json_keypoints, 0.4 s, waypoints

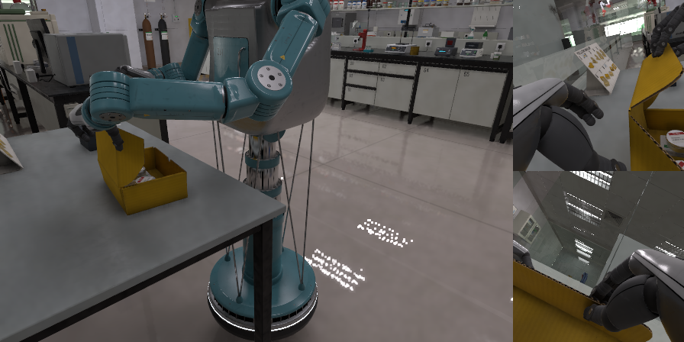R 456 -36 1064, 72 39 -58, 63 -1 78, 0, tips 15 41 124, 20 54 125, 4 55 125. L 535 130 1009, -28 -50 -82, -59 77 -27, 63, tips 15 -8 125, 21 -85 126, 4 -85 125. Base. Camera 667 912 1247, -53 -75 -41, -82 58 -1
{"right": {"points": [370.1, -82.8, 1132.8, 449.9, -35.8, 1055.9, 462.5, -35.9, 1071.4], "thumb": [15.3, 41.1, 124.0], "index": [20.5, 53.7, 125.4], "middle": [4.0, 54.6, 125.4]}, "left": {"points": [568.7, 190.3, 1107.3, 511.1, 161.9, 997.9, 559.4, 98.8, 1019.9], "thumb": [14.7, -7.9, 124.8], "index": [21.0, -85.5, 125.6], "middle": [4.3, -85.5, 125.1]}, "base": [0.0, 0.0, 0.000]}

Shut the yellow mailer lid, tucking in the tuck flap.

{"right": {"points": [360.2, -82.4, 1100.0, 446.4, -35.8, 1030.0, 457.5, -35.8, 1046.6], "thumb": [17.1, 56.3, 118.1], "index": [19.9, 43.6, 121.4], "middle": [4.8, 48.0, 122.2]}, "left": {"points": [569.4, 190.1, 1106.7, 511.6, 161.8, 997.2, 560.2, 98.5, 1019.3], "thumb": [14.8, -7.8, 124.8], "index": [20.9, -85.7, 125.6], "middle": [4.4, -85.7, 125.1]}}
